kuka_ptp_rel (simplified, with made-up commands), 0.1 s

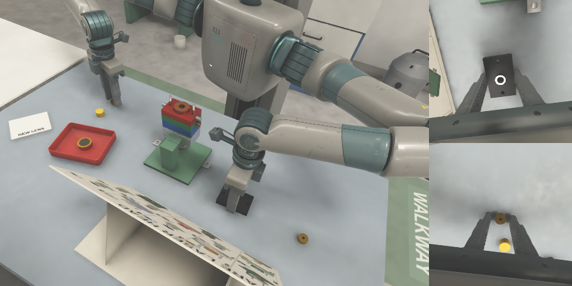R joints 111 51 -109 135 -82 80 -99, 435 -234 871, 0 0 -100, 1 100 0, 40. L joints 119 63 -120 135 -83 79 -3, 427 316 864, 0 0 -100, -95 -33 0, 56. Torso joints 578. Camera 791 497 1495, -54 -41 -73, -68 73 9

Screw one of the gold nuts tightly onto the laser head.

L: PTP_REL {A1 1.11, A2 -0.04, A3 0.71, A4 -0.19, A5 1.56, A6 0.93, A7 -0.26}
L: GRIP(45.6)
